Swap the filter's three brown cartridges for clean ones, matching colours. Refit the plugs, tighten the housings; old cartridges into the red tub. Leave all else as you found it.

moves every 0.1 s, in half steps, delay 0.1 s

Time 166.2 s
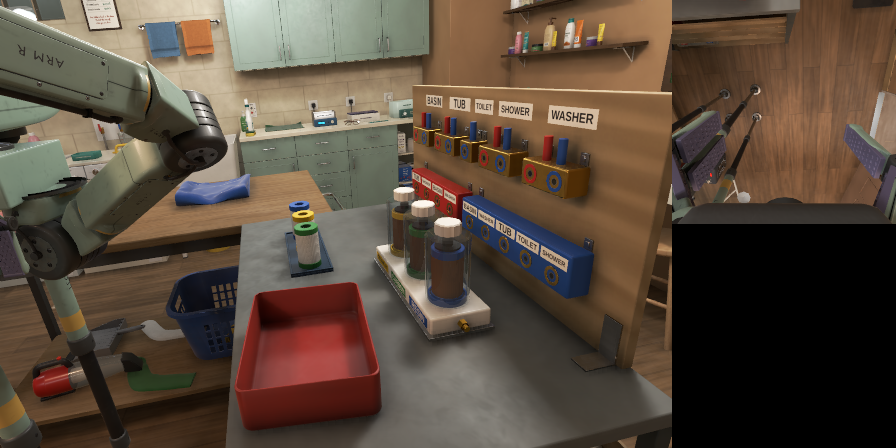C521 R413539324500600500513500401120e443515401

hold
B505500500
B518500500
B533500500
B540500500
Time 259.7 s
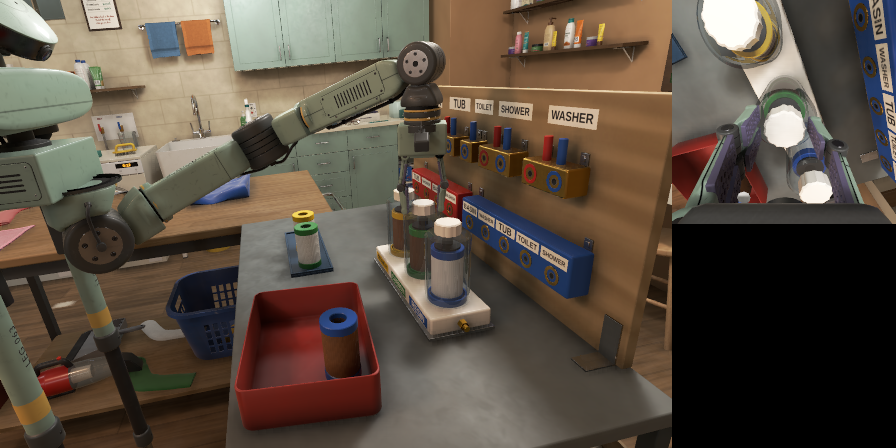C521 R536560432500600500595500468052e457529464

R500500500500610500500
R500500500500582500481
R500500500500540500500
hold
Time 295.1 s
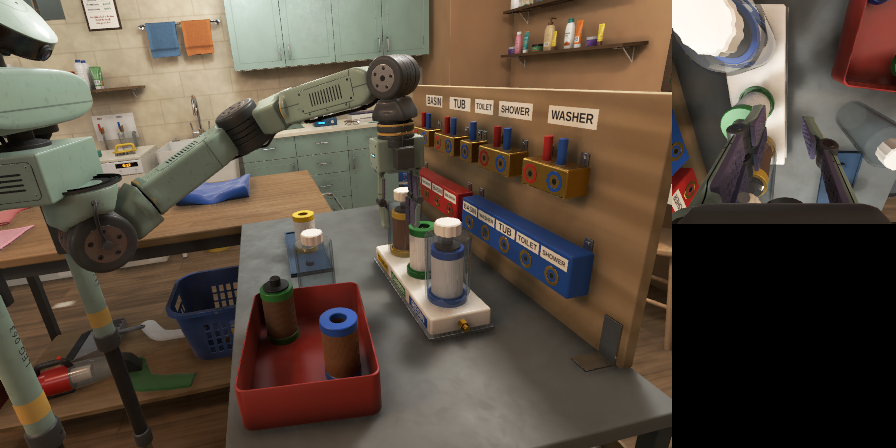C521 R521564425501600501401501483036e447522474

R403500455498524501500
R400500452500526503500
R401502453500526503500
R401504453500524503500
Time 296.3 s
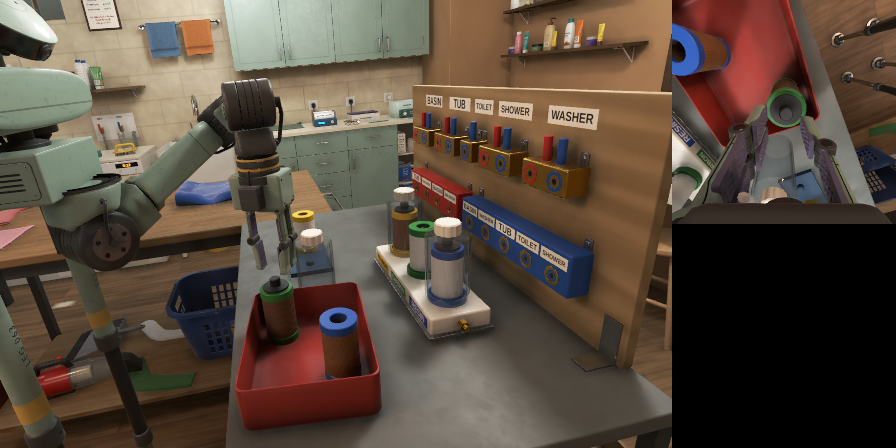C521 R467569400501600501404500529036e435519484

hold
hold
R503516498
R505532496
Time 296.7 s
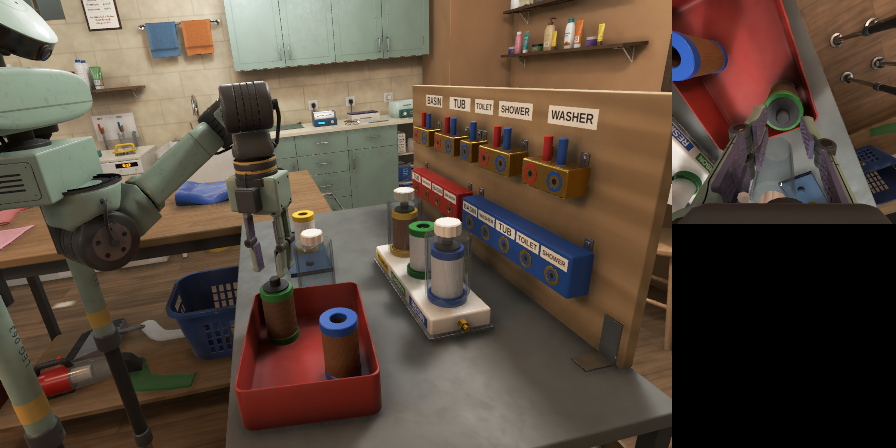C521 R466569400500600500404500529036e435519484

R502536496
R500528500
R500514500
hold
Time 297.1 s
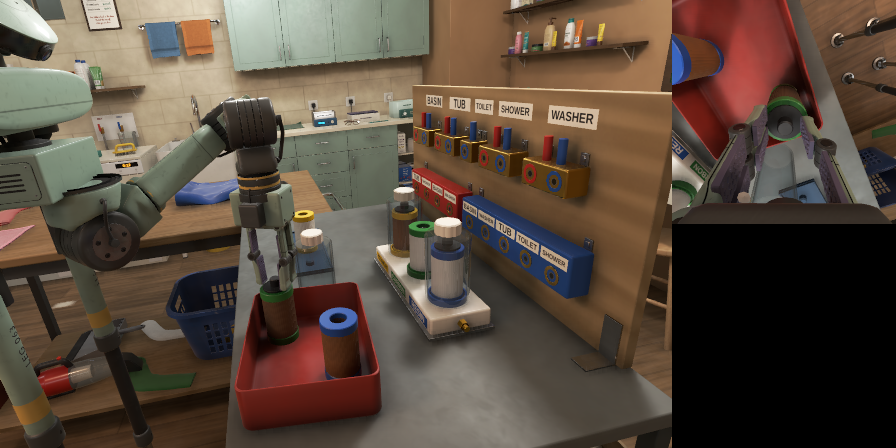C521 R467575399500600500404500529036e436521484

R500500500
R500500500500500500464
hold
hold
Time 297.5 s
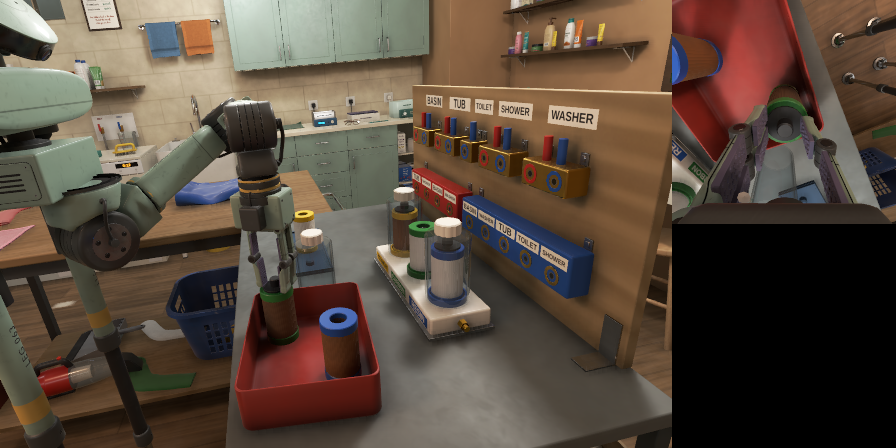C521 R467576399500600500404500529035e436521484

hold
hold
hold
hold
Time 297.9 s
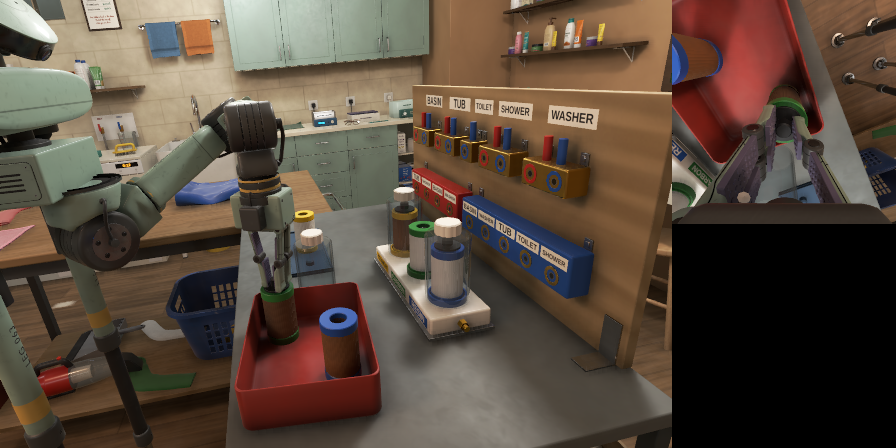C521 R467576399500600500404500529017e436521484

hold
hold
hold
hold
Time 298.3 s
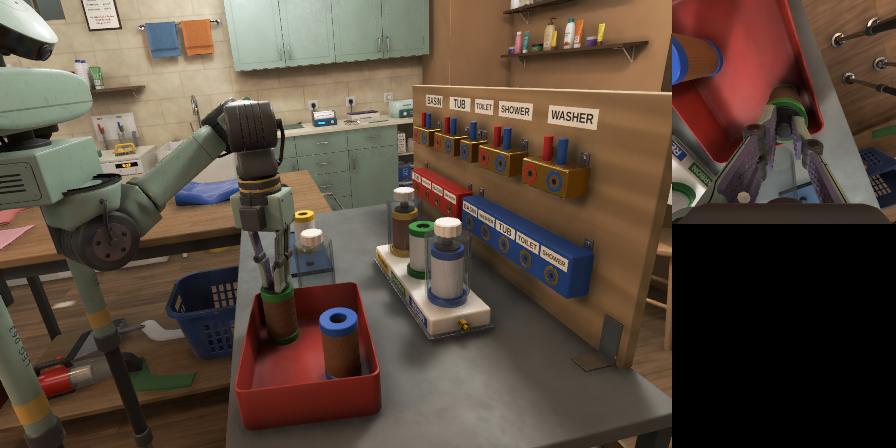C521 R467576399500600500404500529016e436521484

hold
R500498500
R500494500
R500490500
R500486500
R500480500
R500474500
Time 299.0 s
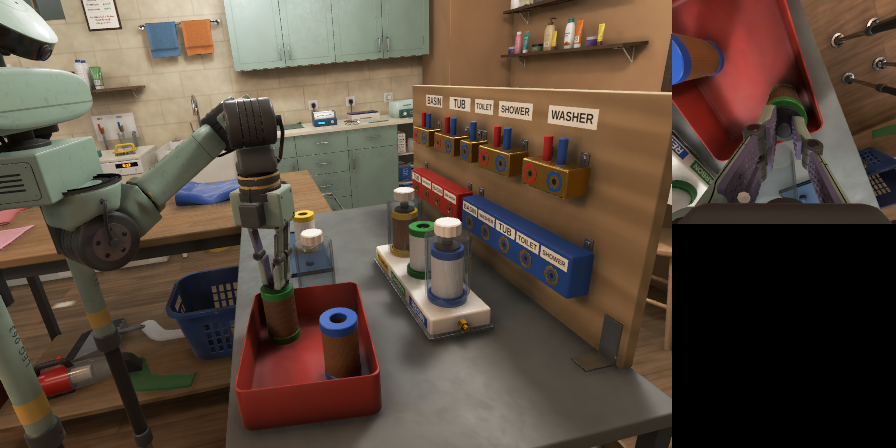C521 R467574399500600500404500529016e436521484

R500480500
hold
hold
hold
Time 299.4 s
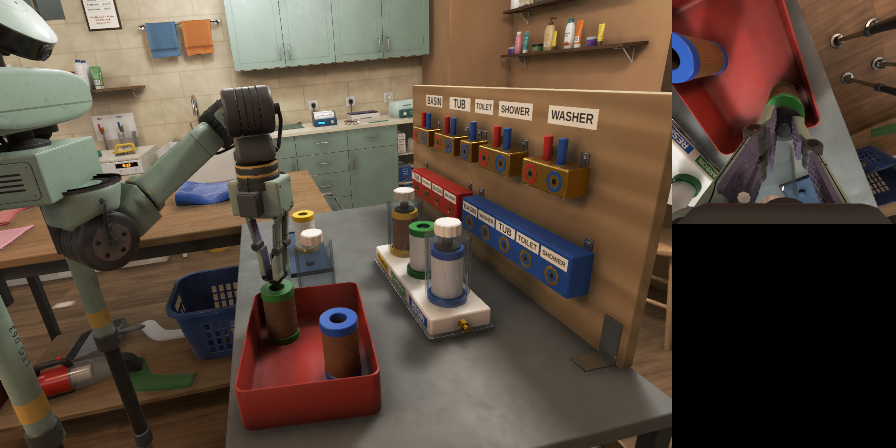C521 R467570399500600500404500529016e435519484

hold
R515488509500494500500
R535476518500488500500
R562472530500482500500e502500499
R585478540500480500500
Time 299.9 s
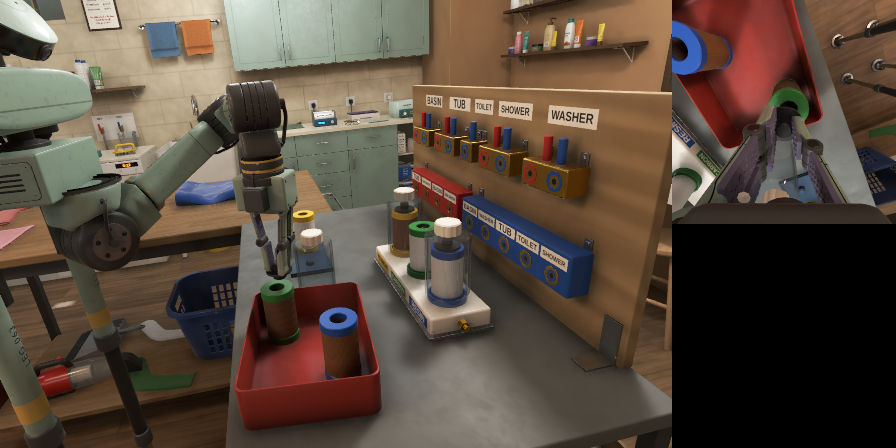C521 R470568401500600500403500526016e435519484

R597484545500480500500
R599486547502478499500
R598484550502476499500
R600484548500474497500
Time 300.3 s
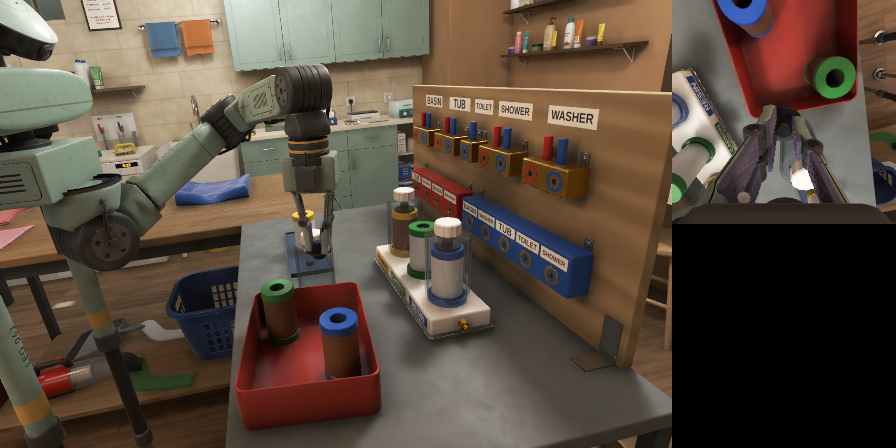C521 R488564409499600500401499511016e437519482

R597486548500476497500e527504479
R599486547500476497500e532506472
R599486547502476499500e534506465
R599486547503476498500e539508459
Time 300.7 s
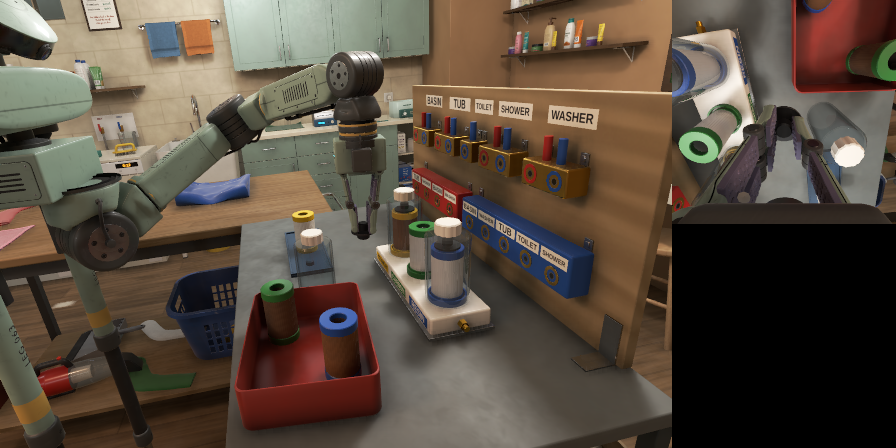C521 R508561419499600499400499494016e442520477

R599486547503478498500e541506452
R592490545500480497500
R574498536500482497500
R554508526502484499500
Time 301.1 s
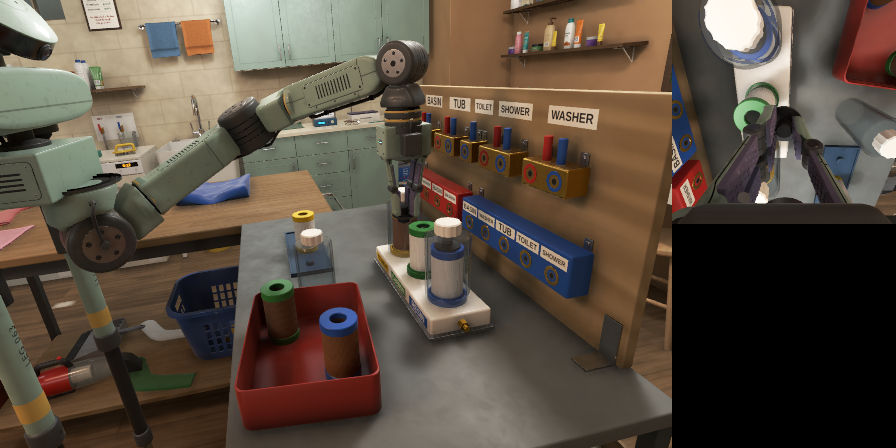C521 R528558428499600499402499478016e451521468

R527508512503490498500
R511504504
hold
hold
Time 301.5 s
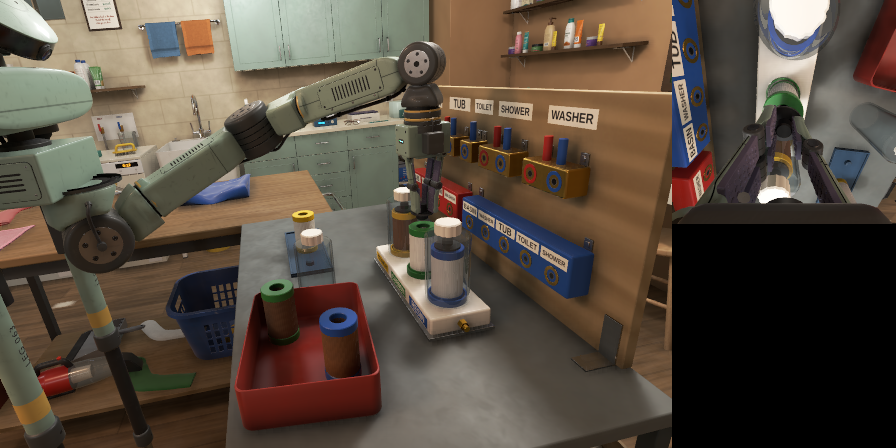C521 R536560432500600500405500470016e454523463

R502516499
R503530498
R502532499
R502522499
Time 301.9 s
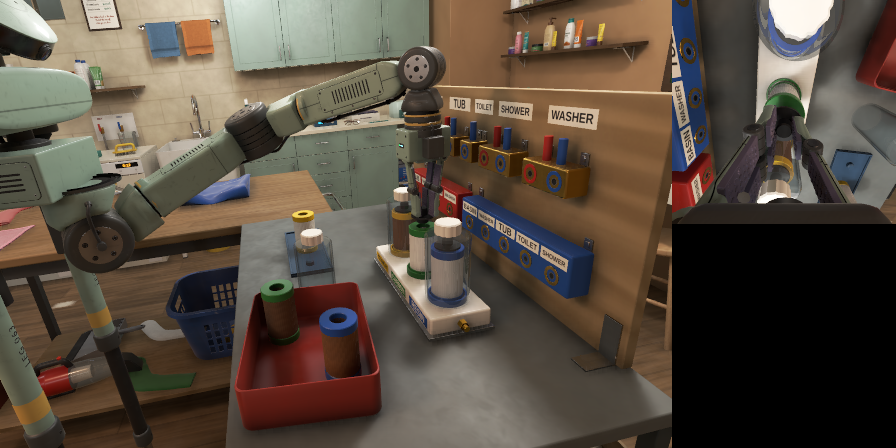C521 R536563432500600500404500470016e455524464

R500512500
R500512500498500501500
hold
hold
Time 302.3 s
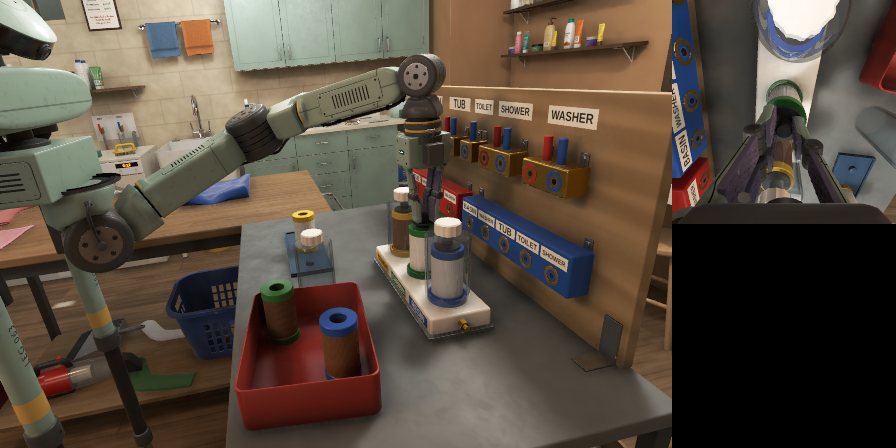C521 R536564432500600500404500471016e455525465

R500520500
R500528500
R501536502
R501540502
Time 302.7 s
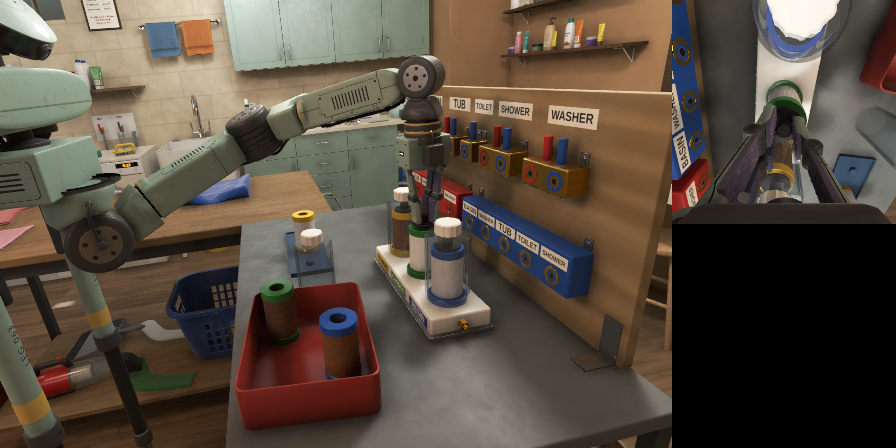C521 R536565432501600500404501471016e454525465

R503536500
hold
hold
R500518500
R500508500501500502514
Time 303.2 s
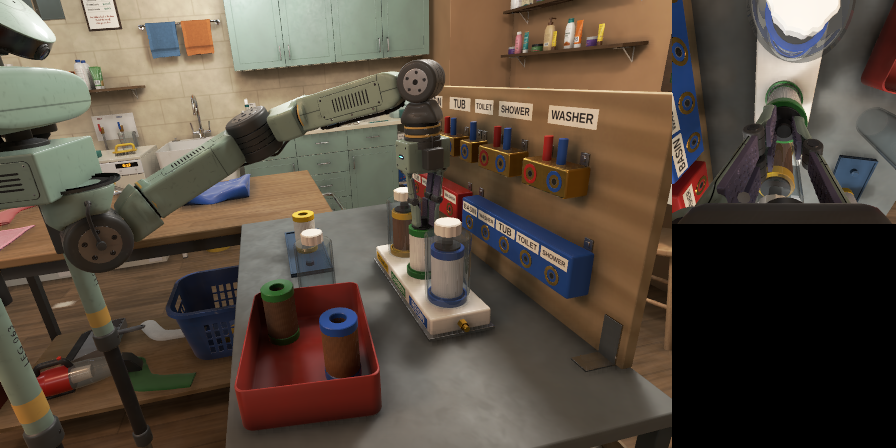C521 R536566432501600500404501471016e455526465

R500504500
hold
hold
R501502502498500501528
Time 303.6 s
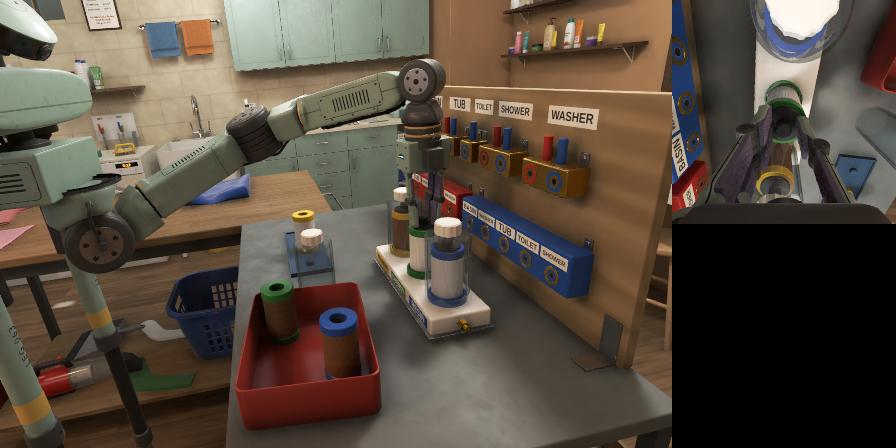C521 R536566431500600501404500471030e455526465

R501484502498502501500
R496464501500504500500
R473460498
R447472501500504500500
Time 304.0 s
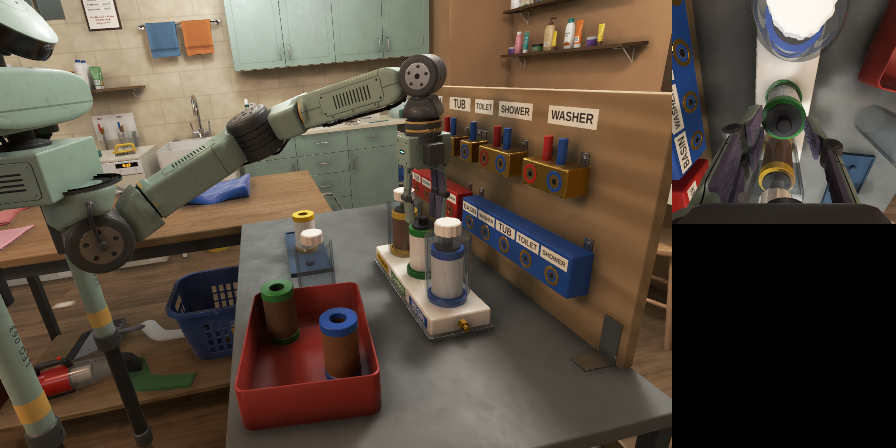C521 R536563432500600500404500472050e454524464

R421486504500506500500
R403496503500506500500
R393500501498506501500
R392500502498506501500e430492563
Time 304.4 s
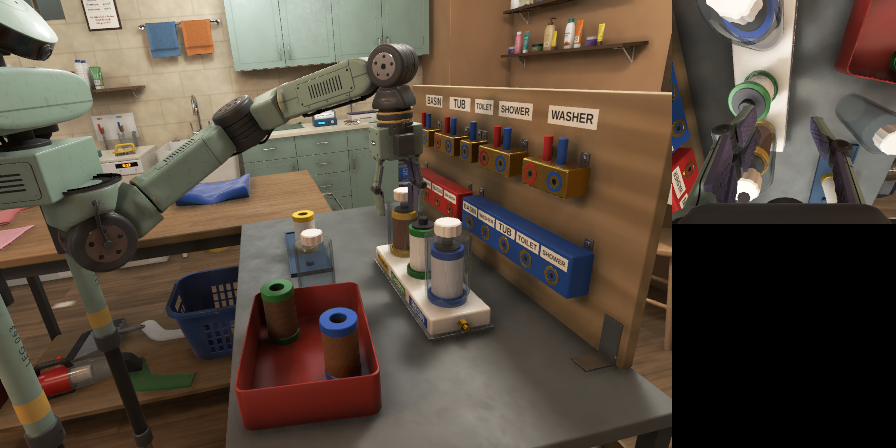C521 R521559432501600501403501475058e444520475

R392502502500506503500
R392504502500506503500
R393506501500506503500
R397510502498506501500
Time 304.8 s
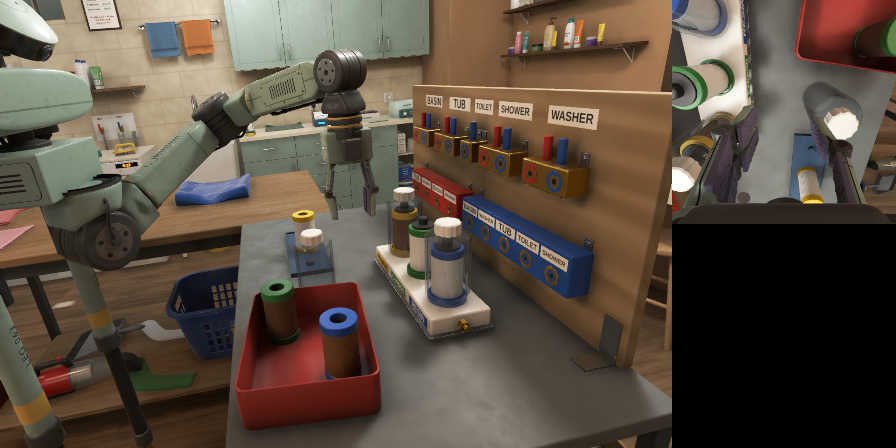C521 R499560433501600500402501479058e429518487

R417518502
R444522501500504503500e469514525
R472516500
hold
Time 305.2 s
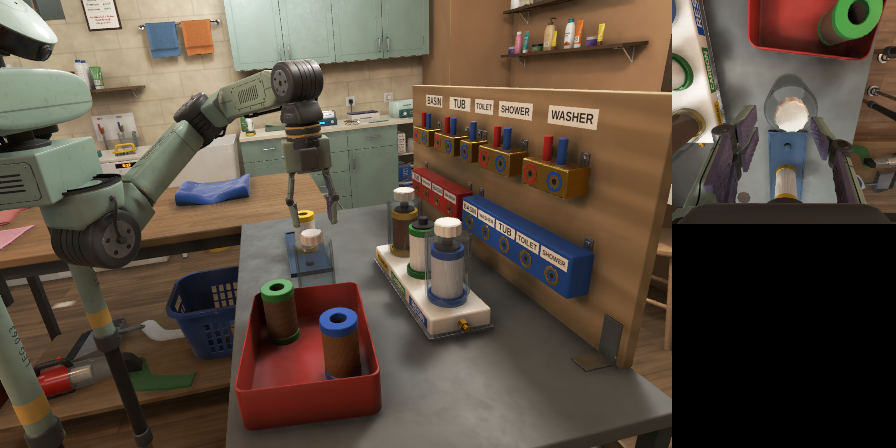C521 R482563433501600500402501483058e418518495

hold
hold
R500518497
R500536497
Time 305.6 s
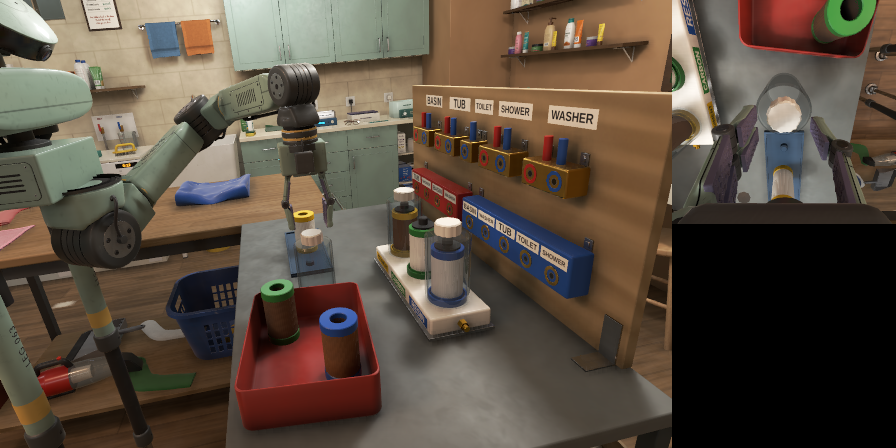C521 R481563433500600500401500483058e417519495

R502538499
R500528500
R500516500
hold
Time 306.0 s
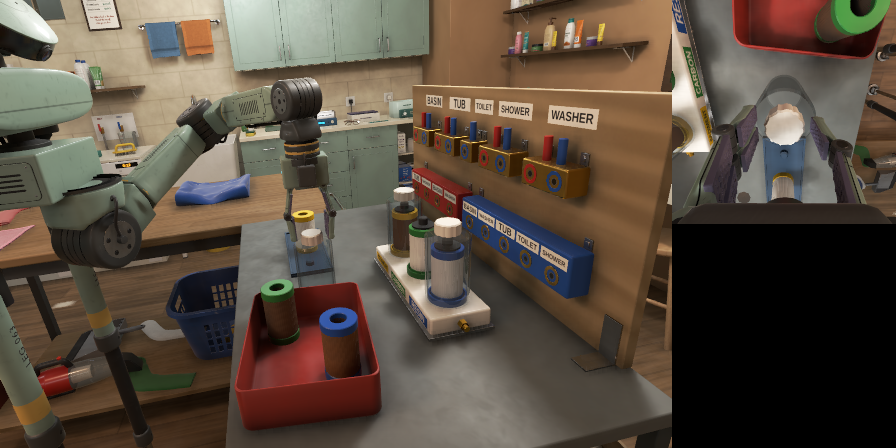C521 R481570433500600500401500483058e418521496

hold
R500500500500500500475
hold
hold
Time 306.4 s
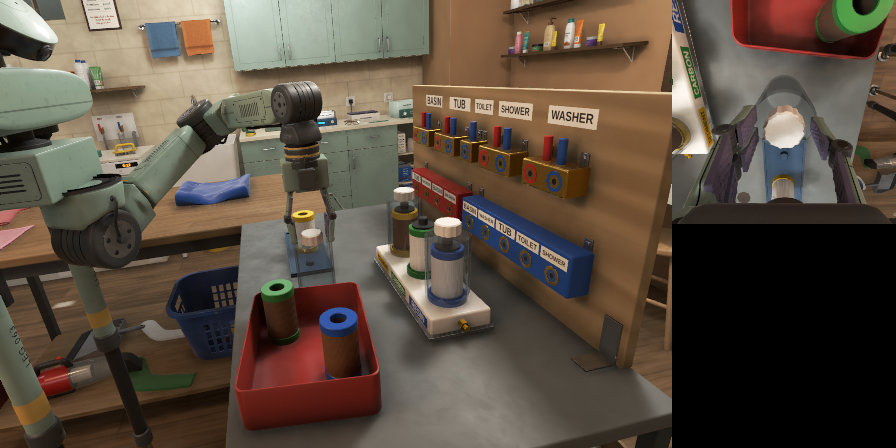C521 R481571433500600500401500483057e418521496

hold
hold
hold
hold
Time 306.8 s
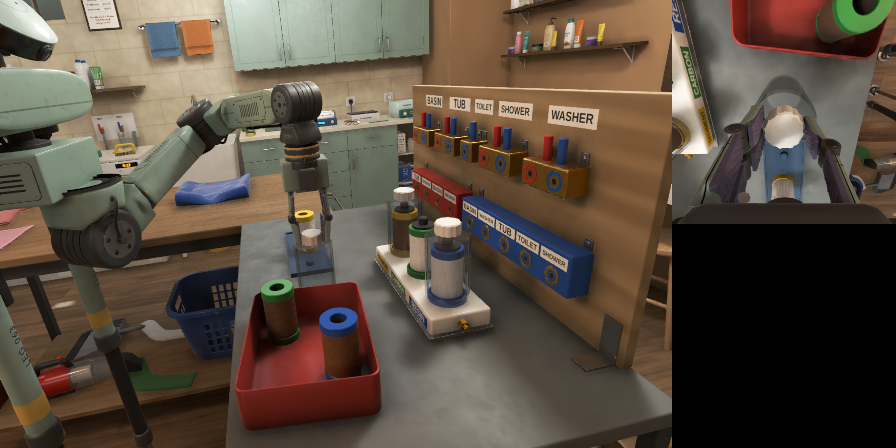C521 R481571433500600500401500483042e418521496

hold
hold
hold
R500470500
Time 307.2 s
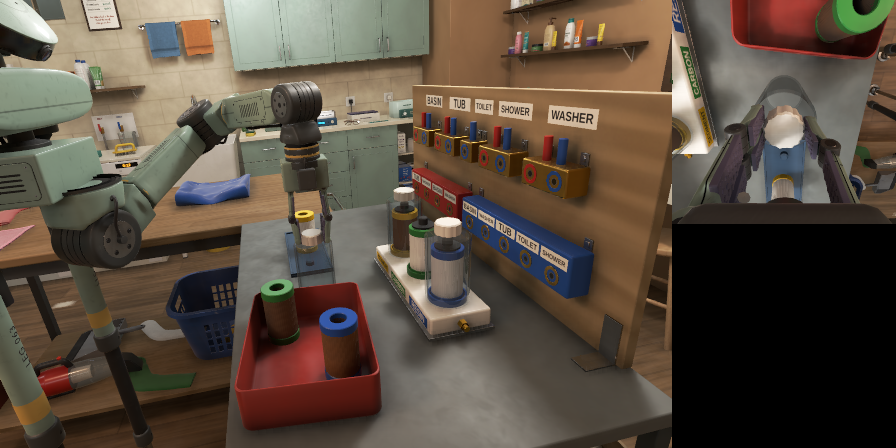C521 R481571433500600500401500483042e418521496

R503438500500498500500
R512408498500496500500
R522396498500494500500e513462472
R530390499499494496500
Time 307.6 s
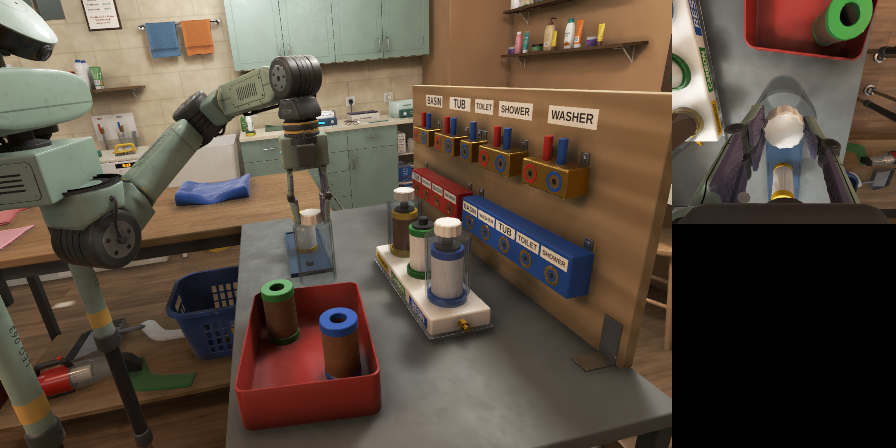C521 R483557433500600500402500481042e418517494

R534396498501496492500
R542402498503496488500e525476464
R553410496502494486500e541490465
R573430498e555492456
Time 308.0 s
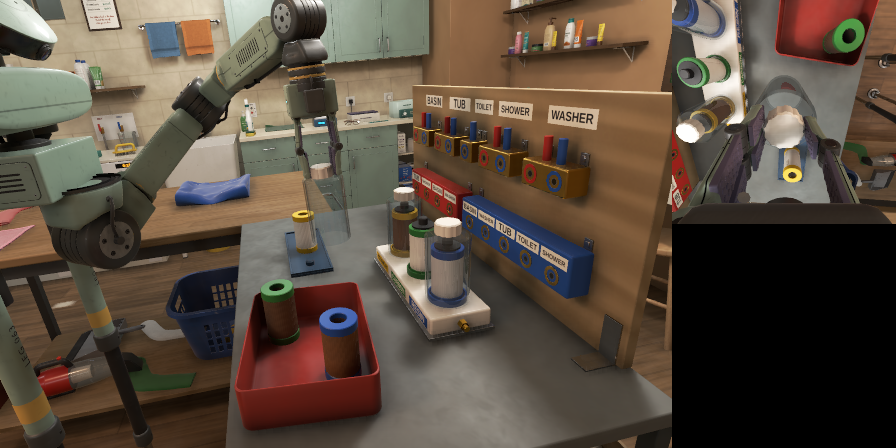C521 R490536432506600501403506478042e422509487

R592446501500494497500e567488439
R607470499e573496432
R611492499500494497500e572506433
R615500500
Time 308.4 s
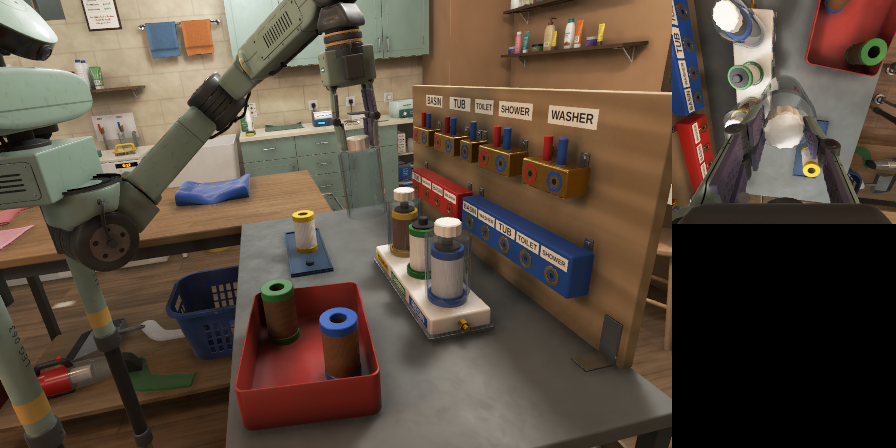C521 R509526432507600500404507475042e435508475

R612504500500496497500
R591512499500496497500
R566520499
R537516501
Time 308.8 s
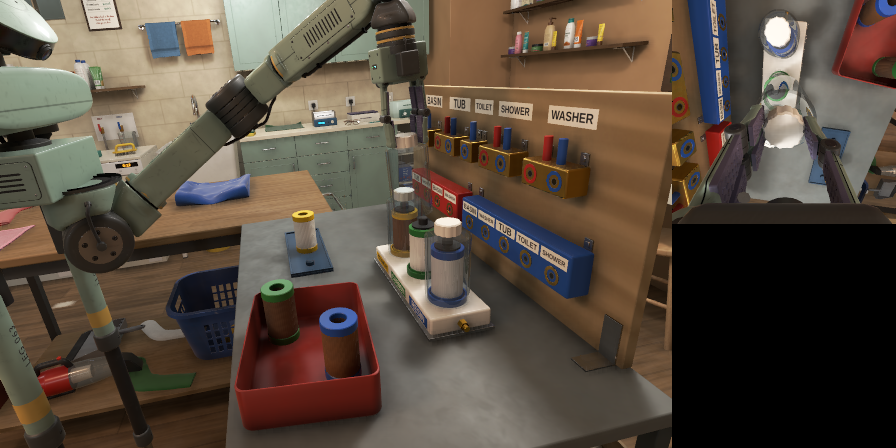C521 R529528431508600500404507472042e449510458

R514508502502498499500
hold
hold
R503520500
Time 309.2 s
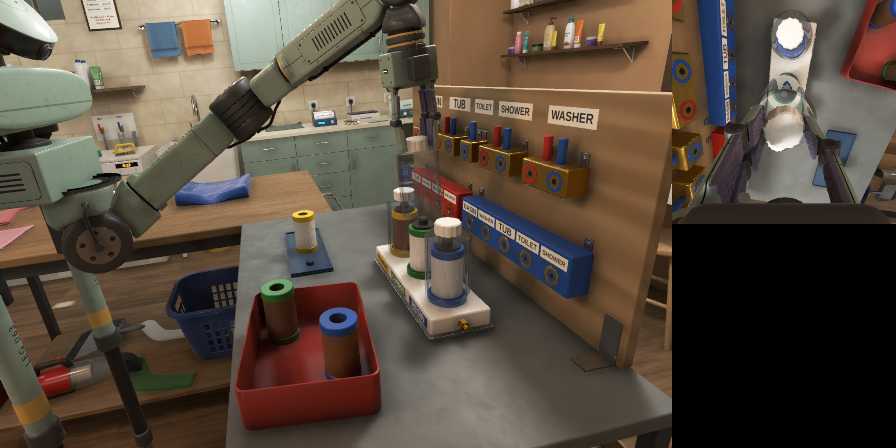C521 R532529432508600501405508471042e452512455

R504540499500500503500
R508556501499500506500
R511560501499500508500
R513574500499500511500
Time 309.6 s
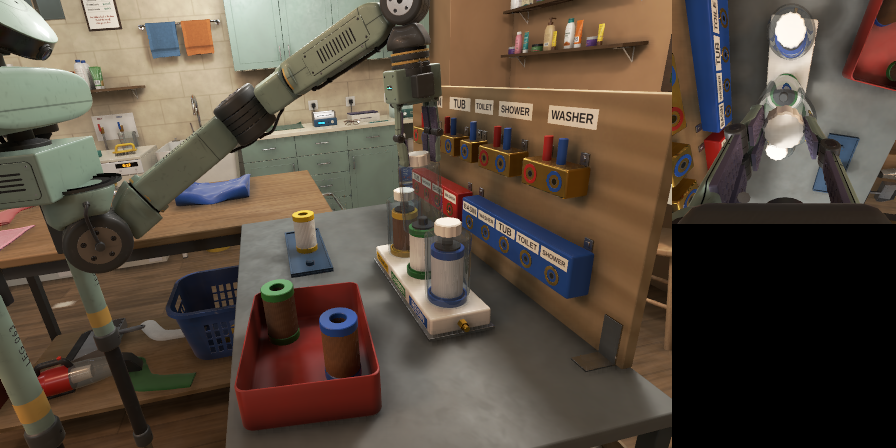C521 R534538432506600501405506471042e452515458

R513586500499500511500
R508580501
R503564500
R500538500
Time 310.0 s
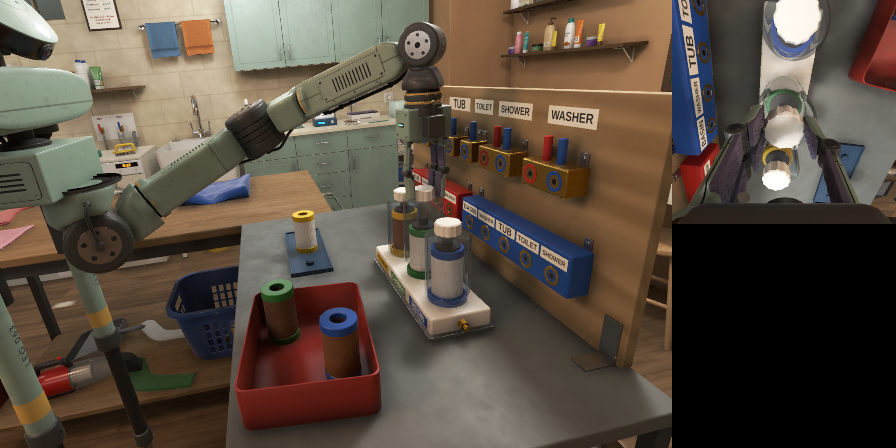C521 R536554432500600500404500471042e456522460

R500522500500504500500
R500510500500524500500
R500502500500546500500
R500502500500554500500
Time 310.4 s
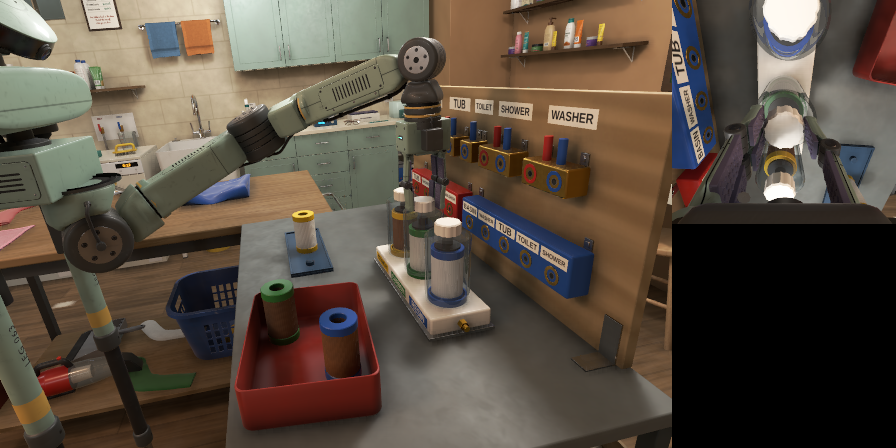C521 R536558432500600500402500481042e456525463

R500502500500548500500
R500502500500530500500
hold
hold
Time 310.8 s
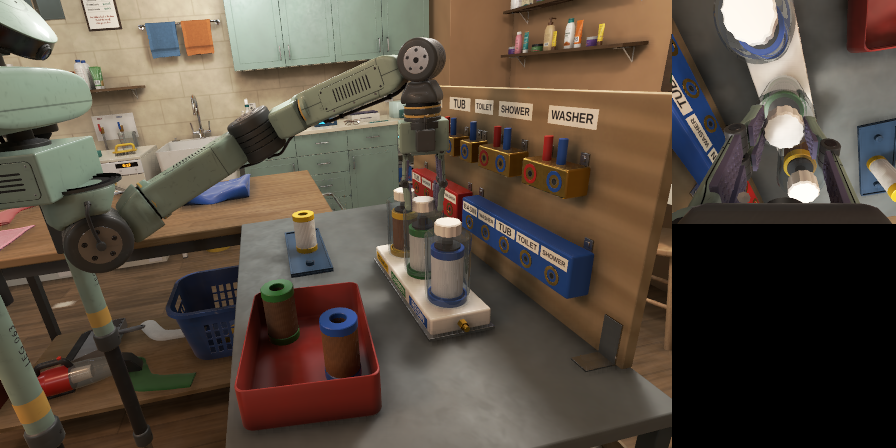C521 R536558432500600500400500509042e456526463

hold
R500502500500538500500
R500502500500576500500
R500502500500602500500
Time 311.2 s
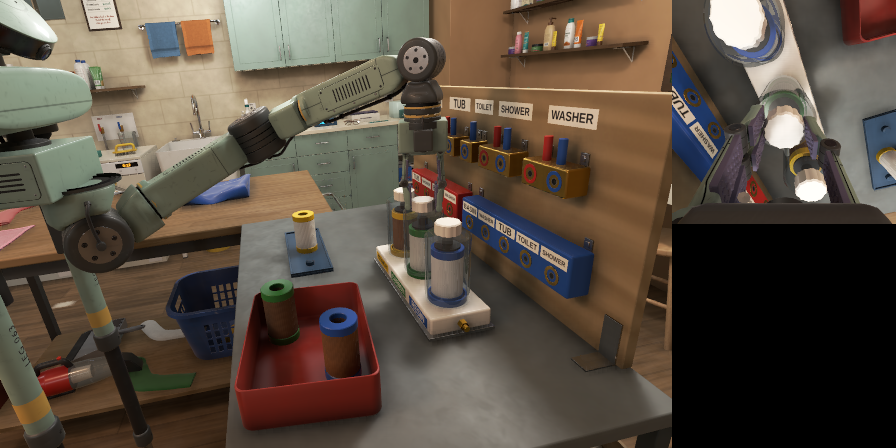C521 R536558432500600500403500525042e456526463

R500502500500614500500
R502502499500618500500
R502502499500620500500
R502502499500620500500
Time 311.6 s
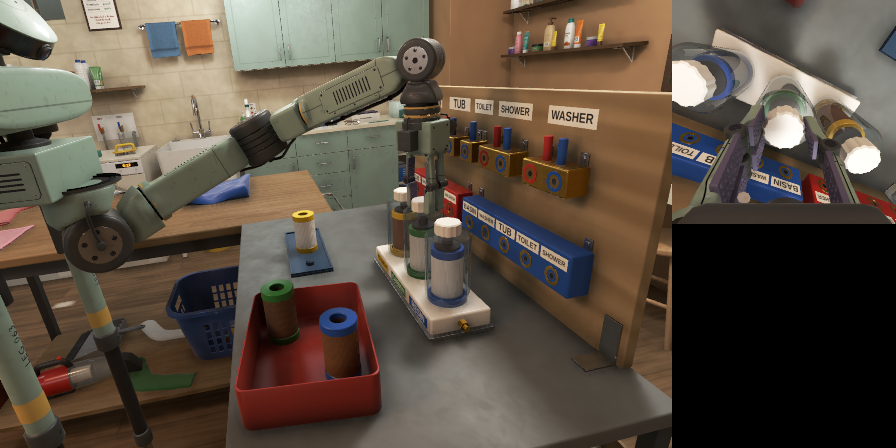C521 R536558432500600500450500587042e456527463

R502502499500622500500
R502502499500618500500
R502502499500620500500
R503502498500620500500
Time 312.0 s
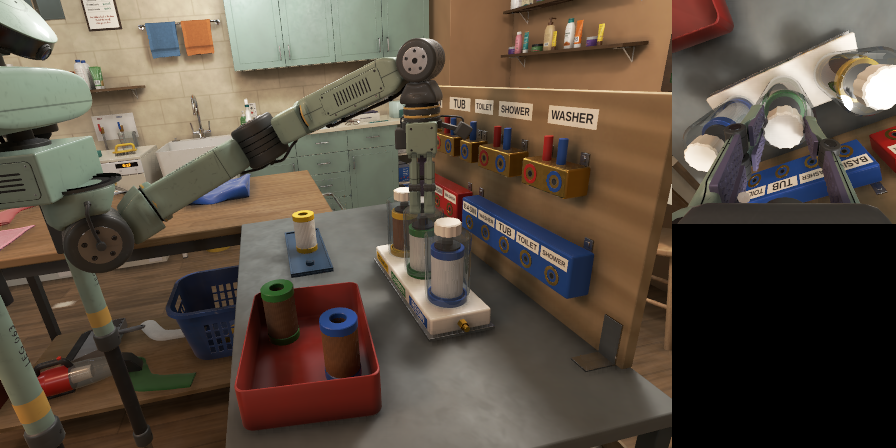C521 R536558432500600500532500595042e457529464

R503502498500618500500
R502502496500618500500
R500502497500620500500
R500502497500618500500
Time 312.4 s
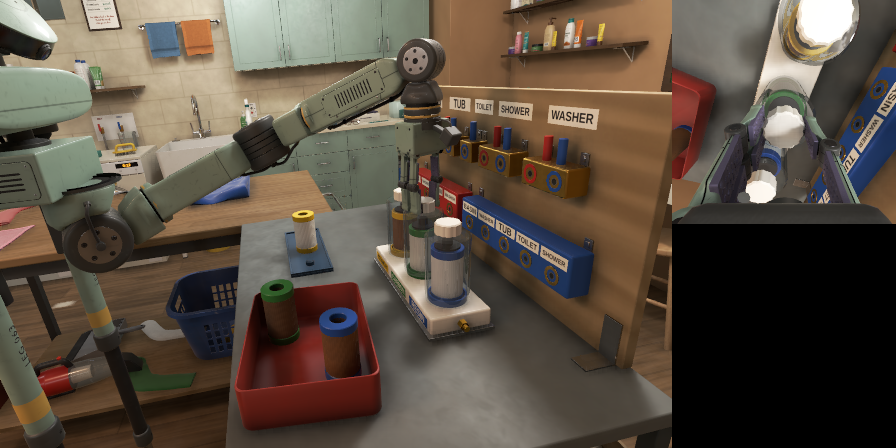C521 R536558432500600500592500539042e458530464

R500502497500620500500e499496498
R500502497500622500500
R500502497500620500500
R499502496500620500500
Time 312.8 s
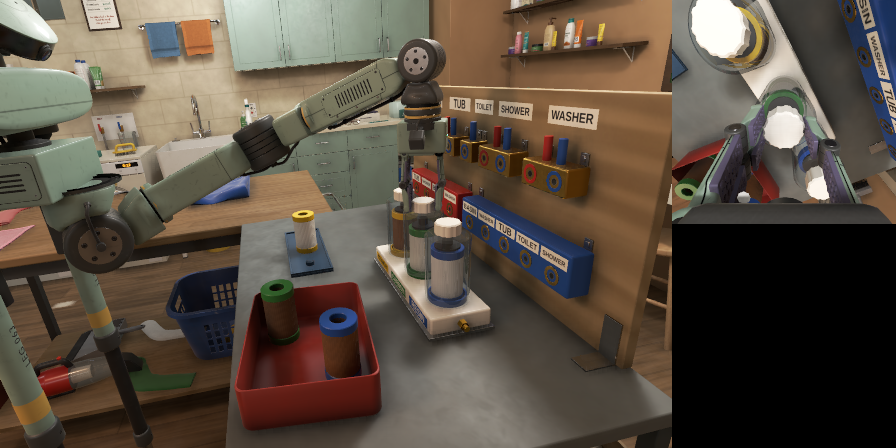C521 R536559432500600500590500457042e458530463

R499502496500620500500
R499502496500620500500
R499502498500618500500
R499502498500604500500
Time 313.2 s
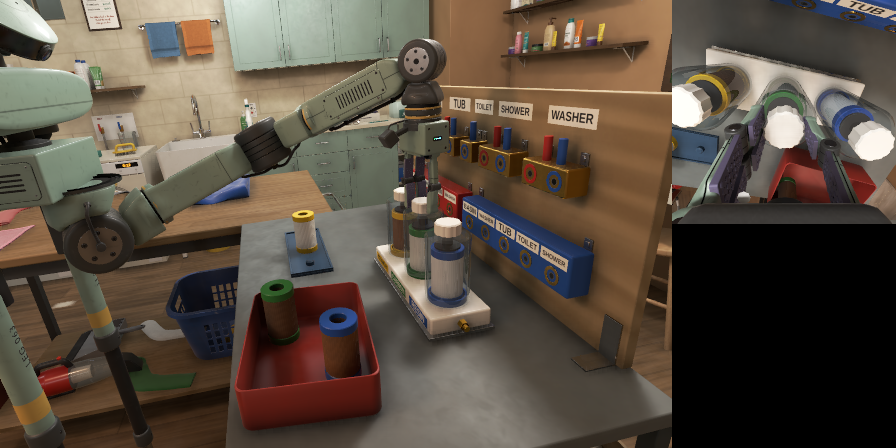C521 R536559432500600500528500404042e458531463

R499502498500578500510
R499502498500546500500
R499502498
hold
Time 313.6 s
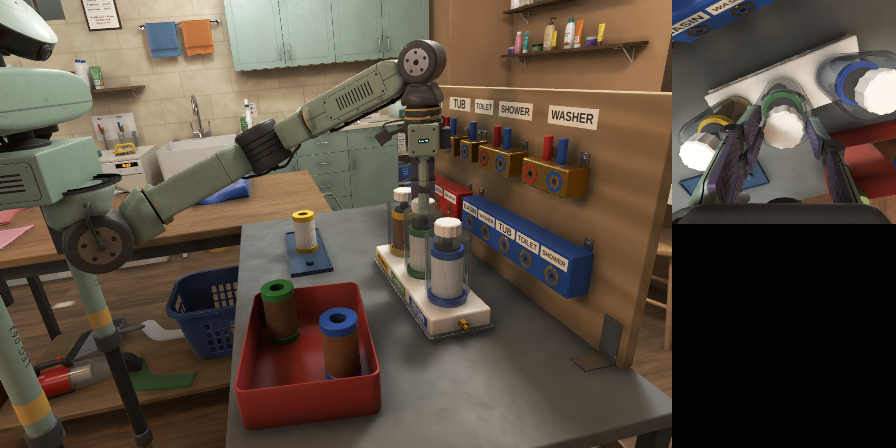C521 R536559432500600500481500402052e458532463

R500500500500494500500
R500500500500460500500
R500500503500422500500
R498500501500394500500
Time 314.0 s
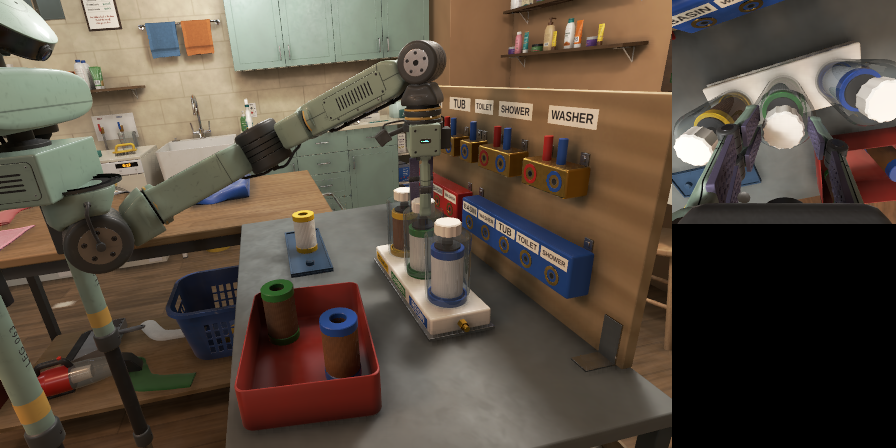C521 R536559432500600500498500400052e458532463

R500500500500380500500
R500500500500374500500
R501500502500374500500
R500500500500376500500
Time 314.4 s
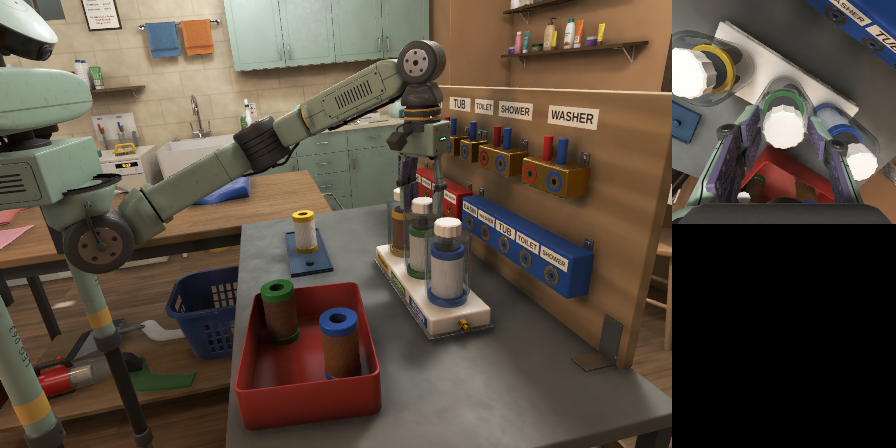C521 R536559432500600500574500432052e458531464

R500498500500376500500
R500500500500374500500
R500500500500374500500
R500500500500374500500
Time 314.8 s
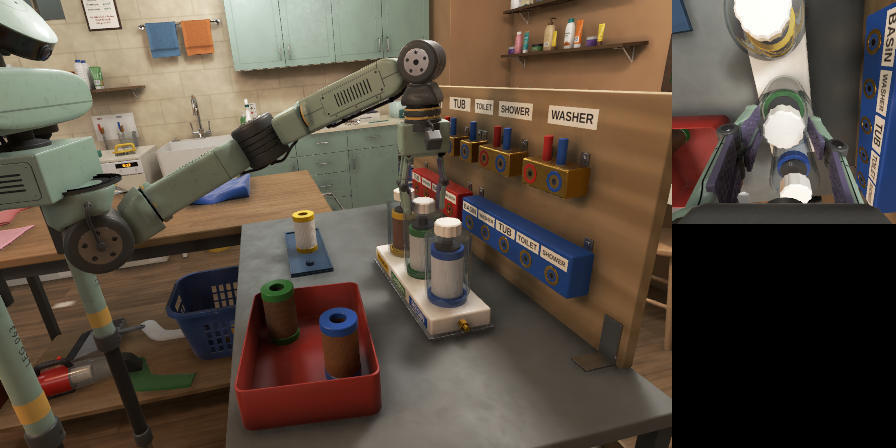C521 R536559432500600500599500514052e457529463

R500500500500374500500
R500500500500374500500
R500500500500372500500
R500500500502374499500
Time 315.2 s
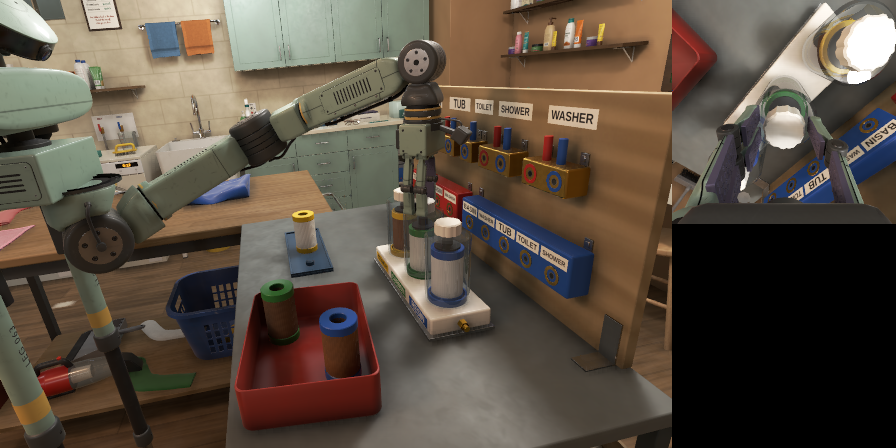C521 R536559432500600500552500586052e456527463

R500500500500374500500
R500500500500374500500
R500500500500374500500
R500500500500376500500
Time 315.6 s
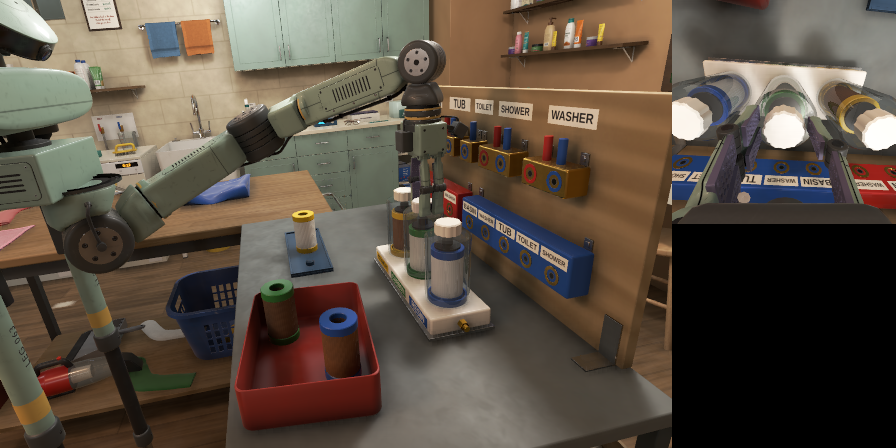C521 R536559432500600500465500594052e455525463

R500500500500376500500
R500500500500384500500
R500500500500400500481
R500500500500440500500
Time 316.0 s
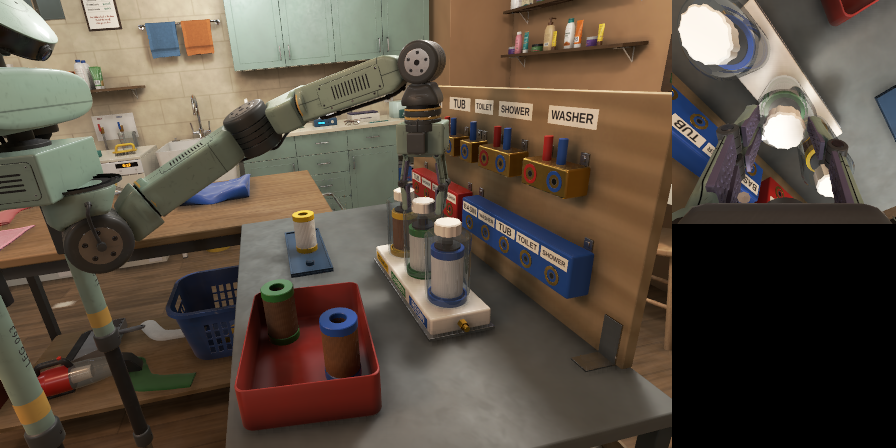C521 R536559432500600500407500536052e454522462

hold
R500500500500496500500
hold
hold
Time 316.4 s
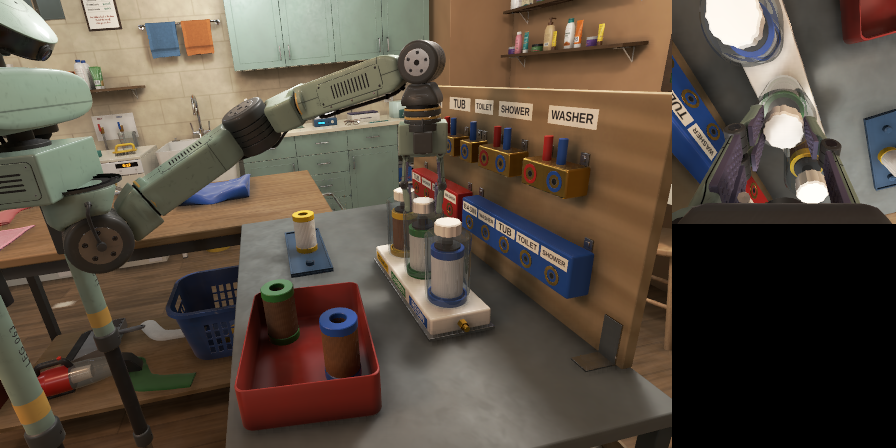C521 R536559432500600500402500519042e454521462

hold
hold
R500500500500508500500
R500500500500538500500
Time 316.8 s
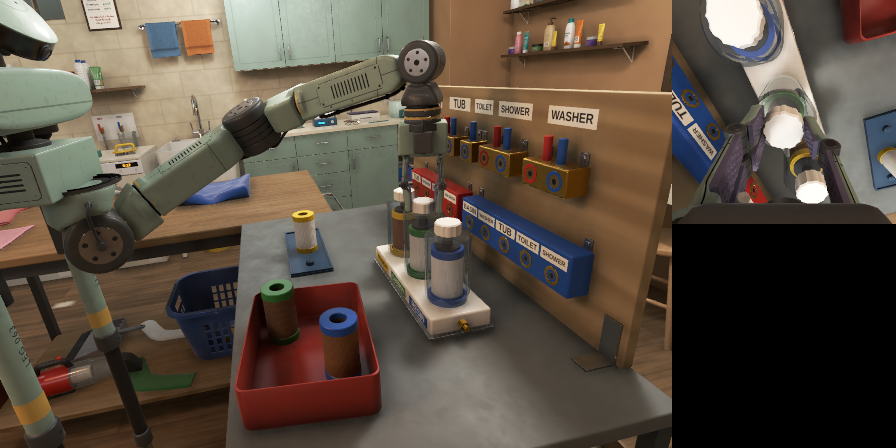C521 R536559432500600500402500519042e454521462

R500500500500572500500
R500500500500598500500
R500500500500610500500
R500500500500614500500
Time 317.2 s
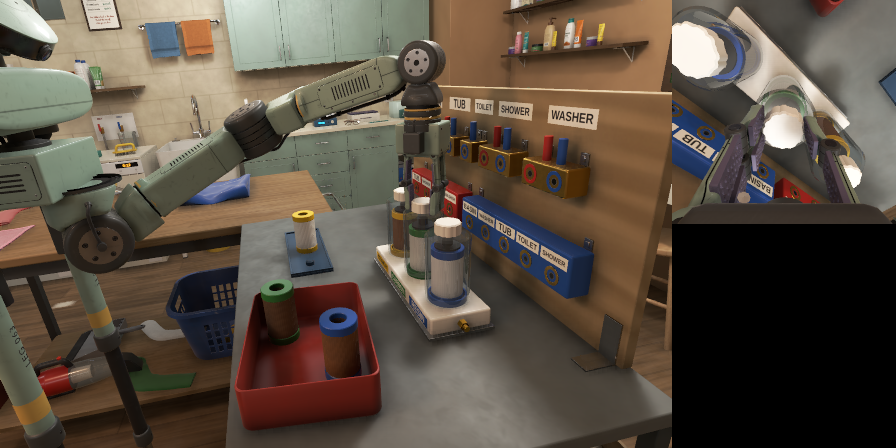C521 R536559432500600500426500567042e454523463

R500500500500614500500
R500500500500616500500
R500500500500618500500
R500500500500618500500
